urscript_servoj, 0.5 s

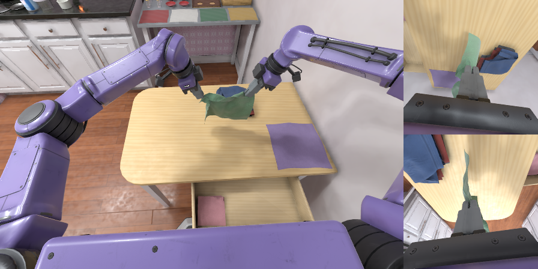R joints 120 47 53 89 -31 -73 -44, 576 -210 1074, 9 38 -92, -100 1 -10, 2. L joints 85 20 102 78 62 93 118, 576 -20 1075, 10 -37 -92, 99 0 10, 2. Torso joints 821. Base. Head -3 58. Camera 120 -4 1523, 53 -3 -85, -5 -100 0
servoj([2.0948, 0.8209, 0.9301, 1.5459, -0.5486, -1.2693, -0.7681]) # right
rq_move(249) # right
servoj([1.4809, 0.3536, 1.7835, 1.3690, 1.0894, 1.6214, 2.0576]) # left
rq_move(251) # left
set_torso([0.821])
set_base([0.000, 0.000, 0.0000])
set_head([-0.0540, 1.0116])

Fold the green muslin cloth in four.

servoj([2.0959, 0.8175, 0.9325, 1.5352, -0.5421, -1.2743, -0.7703]) # right
rq_move(251) # right
servoj([1.4840, 0.3499, 1.7867, 1.3592, 1.0911, 1.6195, 2.0529]) # left
rq_move(255) # left
